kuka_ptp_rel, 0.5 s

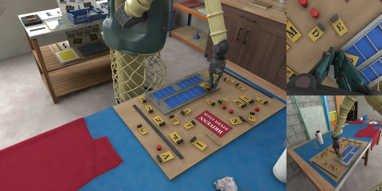R joints 139 -15 -3 112 25 -26 60, 695 -165 79, 5 -4 -100, -96 -26 -4, 11. Torso joints 604. Base. Camera 1056 -1213 845, -50 58 -64, 76 65 0

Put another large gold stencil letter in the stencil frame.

PTP_REL {A1 0.73, A2 0.23, A3 -1.75, A4 4.03, A5 -0.34, A6 1.80, A7 26.48}
GRIP(0.0)
